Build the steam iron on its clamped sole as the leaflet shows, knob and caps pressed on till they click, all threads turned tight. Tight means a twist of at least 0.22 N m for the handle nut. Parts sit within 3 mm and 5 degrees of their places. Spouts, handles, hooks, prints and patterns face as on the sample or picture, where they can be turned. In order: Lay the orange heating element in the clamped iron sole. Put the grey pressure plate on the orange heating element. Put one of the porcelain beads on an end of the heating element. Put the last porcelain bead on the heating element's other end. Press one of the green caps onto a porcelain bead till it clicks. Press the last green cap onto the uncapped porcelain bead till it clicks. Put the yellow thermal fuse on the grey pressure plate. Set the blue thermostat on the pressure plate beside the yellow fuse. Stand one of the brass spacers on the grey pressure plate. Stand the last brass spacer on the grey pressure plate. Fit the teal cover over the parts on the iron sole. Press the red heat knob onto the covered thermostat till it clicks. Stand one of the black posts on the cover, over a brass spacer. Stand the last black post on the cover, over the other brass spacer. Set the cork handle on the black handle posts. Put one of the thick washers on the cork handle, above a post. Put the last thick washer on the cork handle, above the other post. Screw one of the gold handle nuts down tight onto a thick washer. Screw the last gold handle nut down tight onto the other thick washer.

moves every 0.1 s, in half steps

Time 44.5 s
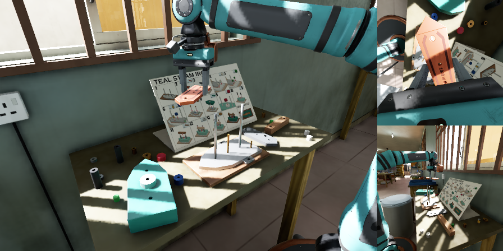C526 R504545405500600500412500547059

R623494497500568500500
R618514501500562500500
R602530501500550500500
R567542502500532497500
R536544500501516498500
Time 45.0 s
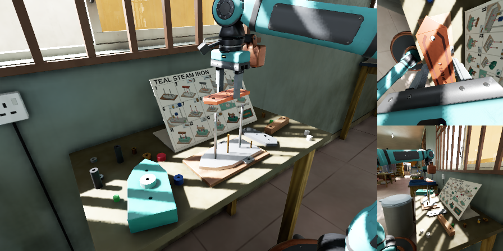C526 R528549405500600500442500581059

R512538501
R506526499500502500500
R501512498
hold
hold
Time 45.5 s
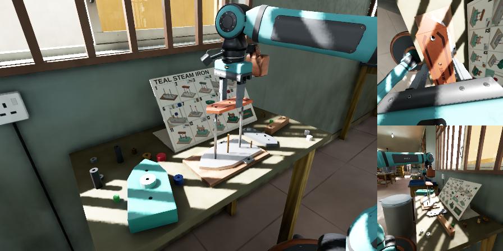C526 R529555406500600500444500583059

hold
hold
hold
R501498498
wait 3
R501504498
R501510498
R501520498499500502500
R501526498498500503500
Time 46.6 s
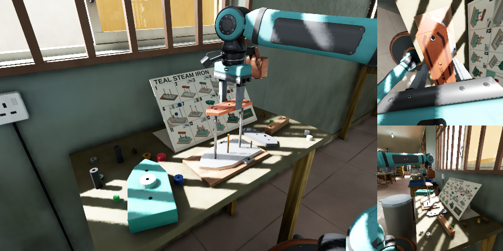C526 R529557406500600500444500583059

R501532498497500505500
R504532498
R504530498
R503526499501500503500
R501516498
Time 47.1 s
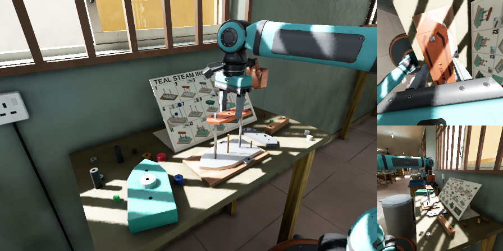C526 R529566405498600498444500583059

R501506498
hold
hold
R501520498501500496500
R501544498501500491500
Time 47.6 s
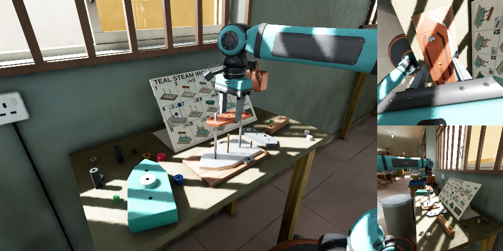C526 R529568405498600498444500583059

R499568497497500491500
R501576498491500492500
R501582498487500491500
R501582498485500490500
R501580498
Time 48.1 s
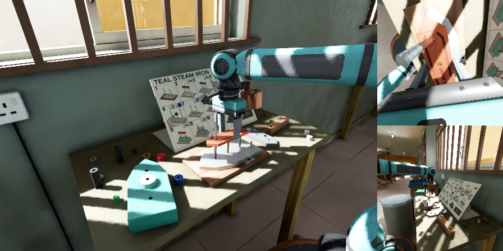C526 R529586405506599491444510582059

R501574498
R503556499
R501536498
R501514498
hold
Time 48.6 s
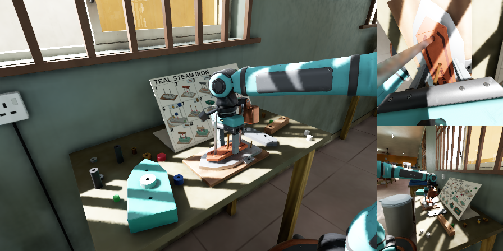C526 R529599405507599490445512582059

hold
hold
R503498499500500500511
hold
hold
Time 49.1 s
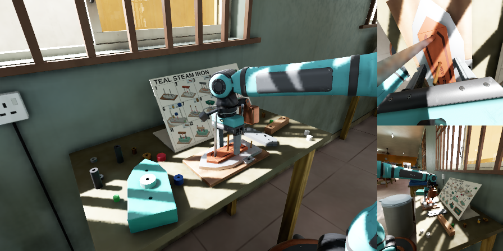C526 R529599405507599490445512582070

hold
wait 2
R501472498
R499442497500498500500
R502402494500490500500
R504378491502478501500
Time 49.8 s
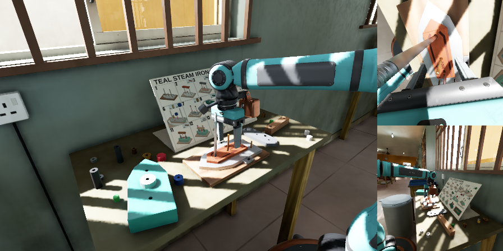C526 R529590405507599490443513581070

R513364492503464502500
R521366499503450502500
R534384519503444503500
R545406543503442503500
R557434572502438503500
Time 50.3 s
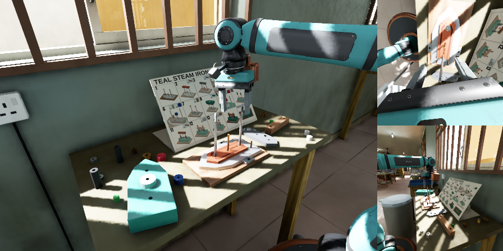C526 R535561408508600495417509555070

R568458592502432503500
R574486604503426505500
R577510606502424506500
R576536601501424506500
R575560592500426504500
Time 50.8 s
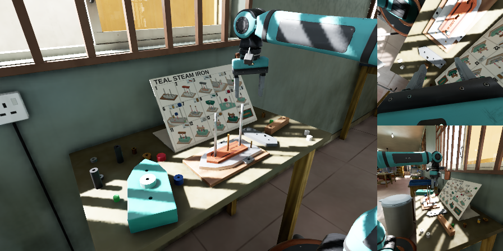C526 R549558428505600499400505505070

R570590574500428504500
R564610554501430504500
R550622531501438504500
R538618512500448504500
R521594502501466503500
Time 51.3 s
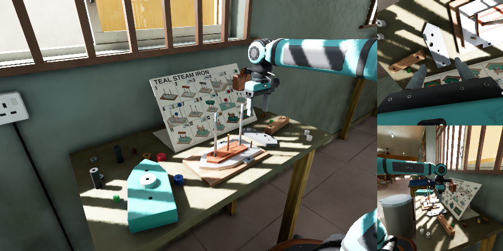C526 R564583443501600500414500449070

R511564497502482501500
R504534498500492500500
R501516498
R501506498
hold
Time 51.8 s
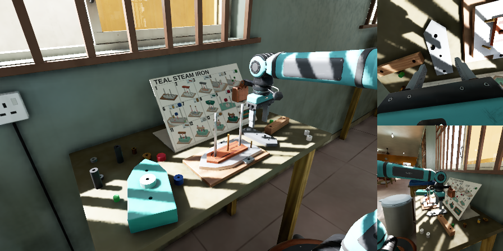C526 R565593443500600500419500441070

hold
hold
R500520497502500501497
R500540497
R501554496
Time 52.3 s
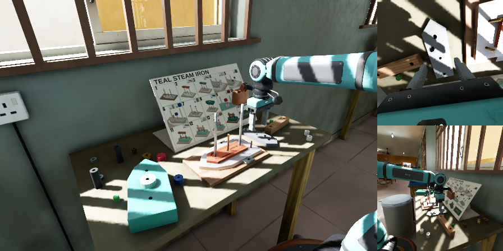C526 R565598442500600500419500441067

R500552497
R500544497
R501534498
R501520498500500500500
hold
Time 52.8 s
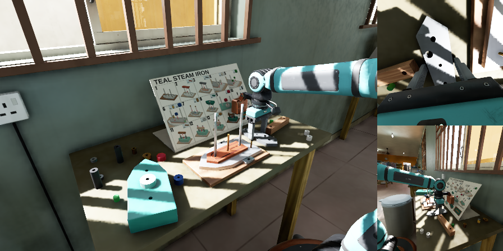C526 R565607442500600500419500441067

hold
hold
R501498498500500500460
R501498498500500500460
R501498498500500500460
R501498498500500500490
R501498498500500500490
R501498498500500500490
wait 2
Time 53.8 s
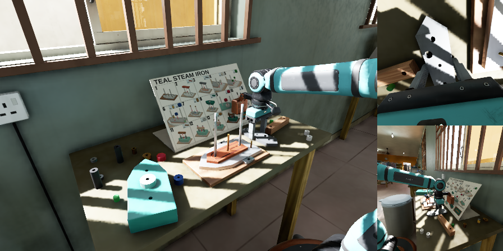C526 R565607442500600500419500441059

hold
hold
R501470498500502500500
R500440497500508500500
R500398497500524500500
R496368495500542500500
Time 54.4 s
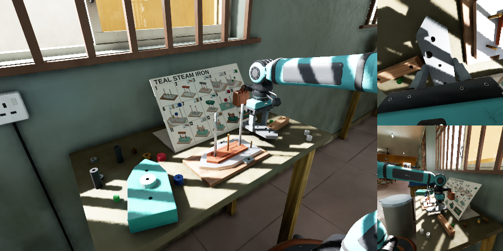C526 R565598442500600500416500446059

R495352490500560500500
R492350485500568500500
R488358476500574500500
R484366469500574500500
R476378454500576500500
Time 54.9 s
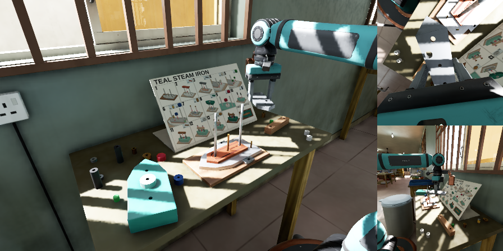C526 R562562437500600500400500504059

R467388441500574500500
R450408425500574500500
R434430413500574500500
R416458405500574500500
R404482405498570501500
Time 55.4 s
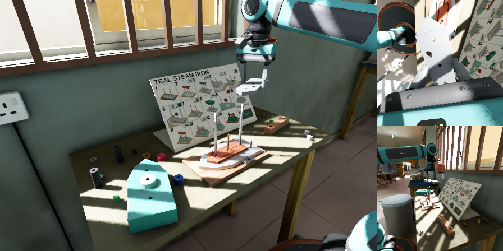C526 R548546419501600502421500561059

R397506413498562501500
R398524425498552501500
R421534444499534501500
R451538466
R477534484
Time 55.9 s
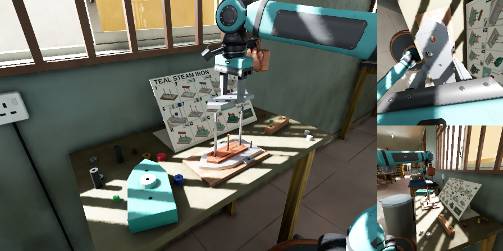C526 R530553406501600501443500582059

R492526494
R498514499
hold
hold
hold
R502500497
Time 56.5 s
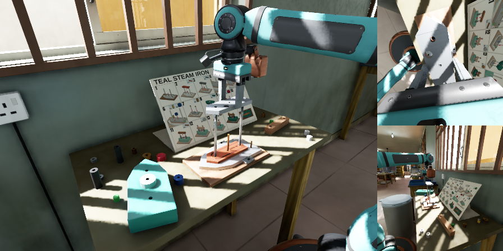C526 R529556405500600501443500582059

R502508497499502502500
R504518498
R503524499498500503500
R503528499
R502528497498500503500
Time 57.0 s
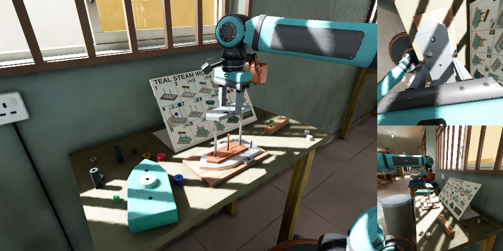C526 R529562405499600499443500582059

R502526497
R502522497
R503512499
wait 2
R501494498
hold
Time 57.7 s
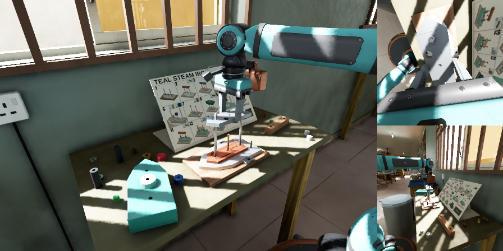C526 R529567405498600499443500582059

R501498498
R501516498501500498500
R501538498501500496500
R501560498497500493500
R501570498493500493500
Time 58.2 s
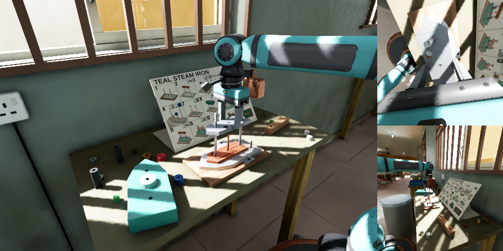C526 R529576405501600498444503582059

R502576497488500492500
R502576497488500492500
R501572498492500494500
R501564498495500497500
R501546498
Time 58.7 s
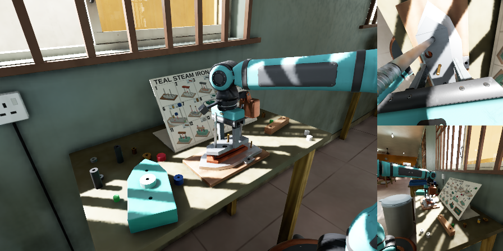C526 R529594405506599491444511582059

R501528498
R501510498
hold
hold
hold
R503498499500500500511
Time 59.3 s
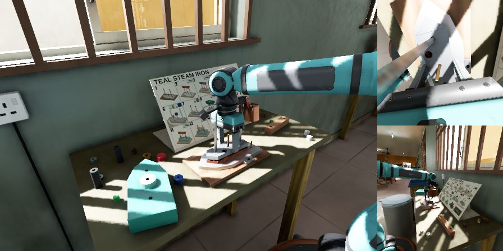C526 R529597405507599491444511582059

hold
hold
hold
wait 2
R501472498
R500444500
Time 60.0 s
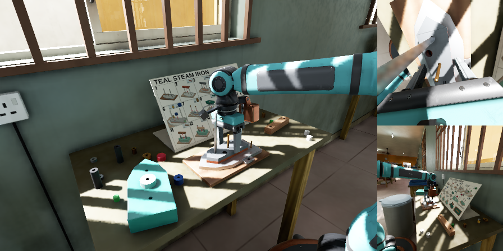C526 R529597405507599491444511582070

R501408503
R503392507
R513396513
R526416518
R552446523
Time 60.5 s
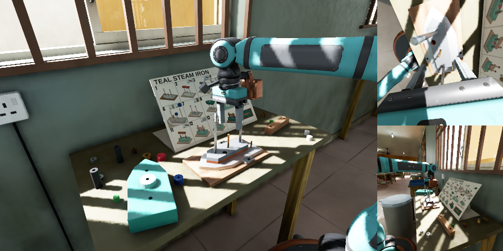C526 R531574408506599491444511582070

R580472525501500503500
R609494529501500506500
R628508529502500508500
R634516527502500508500
R631520525503500507500
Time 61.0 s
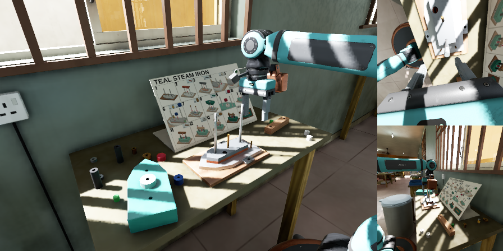C526 R555573414501600491443508582070

R624522525501500506500
R617522525501500506500
R612522524501500506500
R609524525503500507500
R607526525
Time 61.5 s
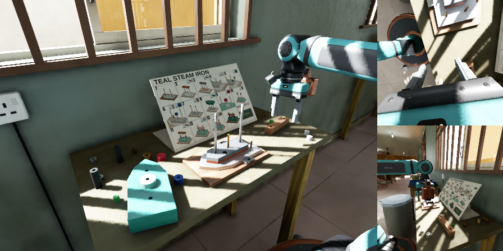C526 R582578420495599491443504582070

R606530530502500504500
R604532533502500504500
R604540536501502506500
R601548541502502504500
R589554540501500503500
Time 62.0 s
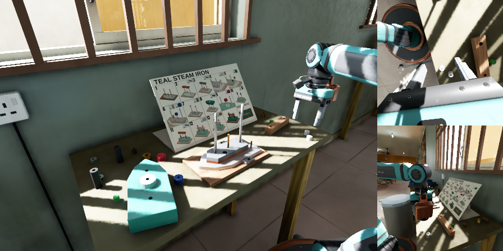C526 R606586428489599492443500582070

R563550531
R536538518
R516524509501500498500
R508512503
hold
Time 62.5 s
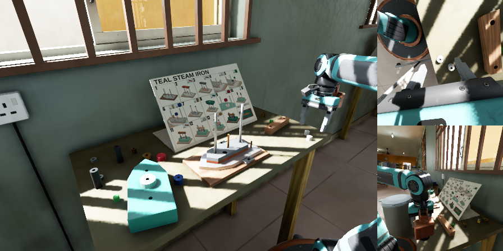C526 R615594433488599492443500582070

hold
hold
R501518496500500500465
R501538496
R502548497
R501544498
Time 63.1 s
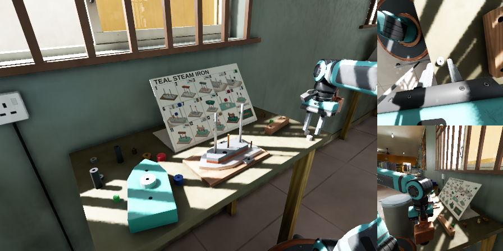C526 R615600433489599492443500582035

R501536498
R499530497
R501518498
R501506498
hold
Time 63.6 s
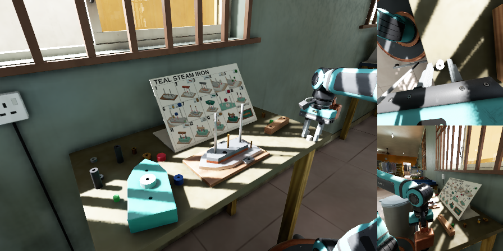C526 R615606433489599492443500582035

hold
R501498498500500500495
hold
R501498498500500500495
hold
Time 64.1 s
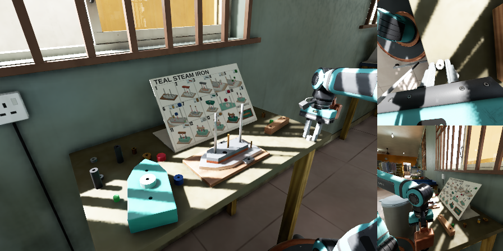C526 R615606433489599492443500582025

R499498497502500501495
hold
R501498498500500500495
hold
hold
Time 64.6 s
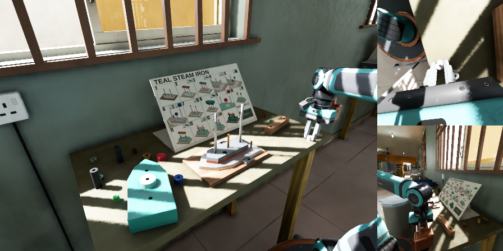C526 R615606433488599492443500582018

R501498498500500500495
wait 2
R497480498
R491460496
R467444492
R439442487
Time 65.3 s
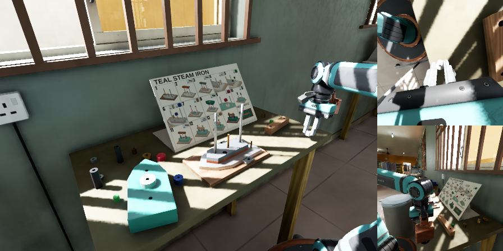C526 R613601432489599492443500582018

R409446481
R391452475
R380460470
R377468466501500503500
R377476464
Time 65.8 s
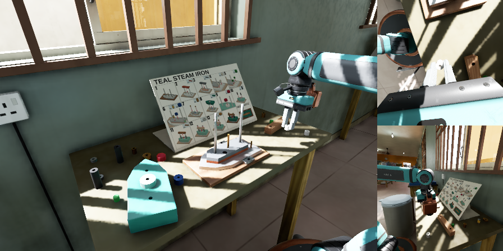C526 R588590427490599492443501582018

R378482459
R378486455
R380488451
R390490451
R408490454
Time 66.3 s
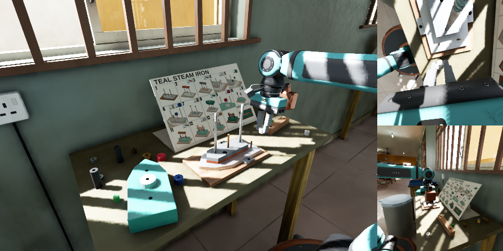C526 R559587416490599493443500582018

R433496463
R460508477
R480520491
R493524495
R499518497
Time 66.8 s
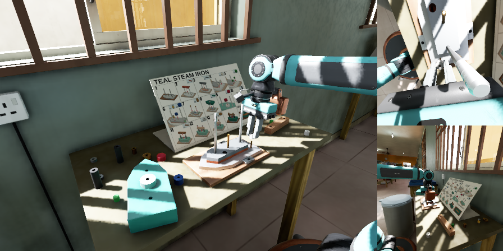C526 R551590412489599492443500582018

R501508498
R500502500
hold
hold
hold
R499504497
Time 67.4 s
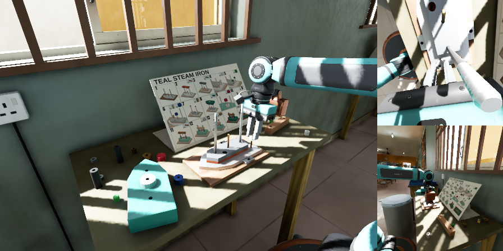C526 R551591412489599492443500582018

R499510497
R501518498
R501524498
R501528498
R501528498
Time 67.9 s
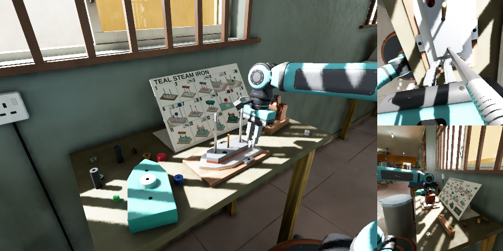C526 R551596412489599492443500582018

R501524498
R501520498
hold
hold
hold
R501498498500500500512
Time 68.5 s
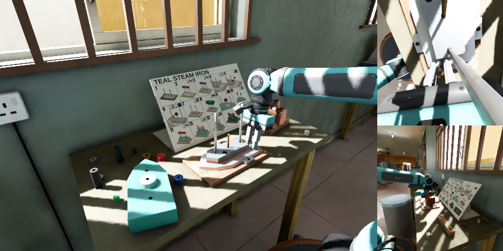C526 R551600412489599492443500582018

hold
hold
hold
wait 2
R503472499500500500505
R509446504
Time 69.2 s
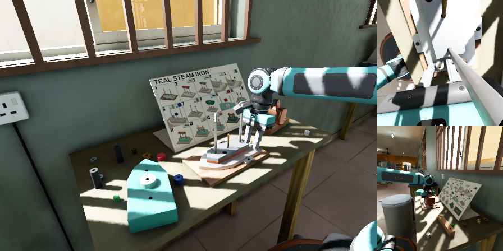C526 R551599412489599492443500582035

R526418515
R547412527
R573420543
R595440556500498500500
R610468562501496498500
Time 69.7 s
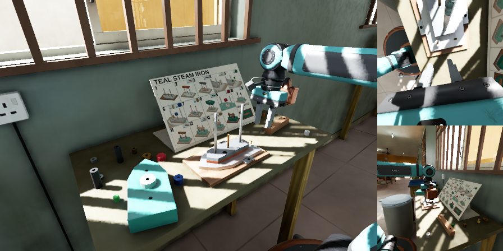C526 R561582418488599492443500582035

R619492561501494498500
R623512558501494498500
R626526554501492498500
R631534552501492498500
R633540550501492498500
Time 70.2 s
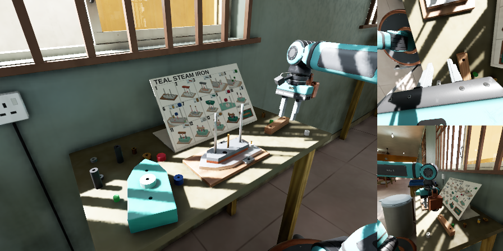C526 R591583433488599491438499579035

R630542548
R620544545
R593538535500498497500
R562532522
R534522509
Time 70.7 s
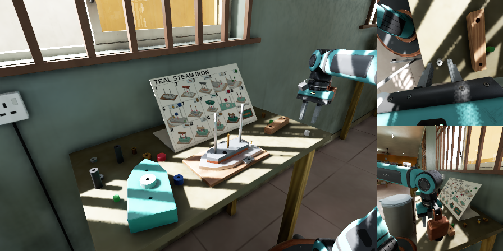C526 R616592443488599491436500577035

R517514504
hold
hold
hold
hold
hold
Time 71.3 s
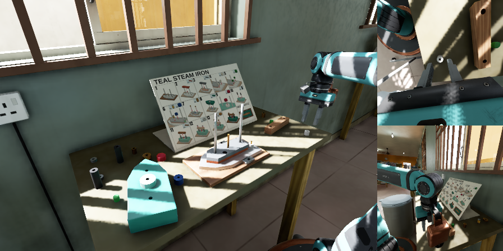C526 R618594444489599491436500577035

R501518496
R499538494
R499548494
R498544496
R500536497
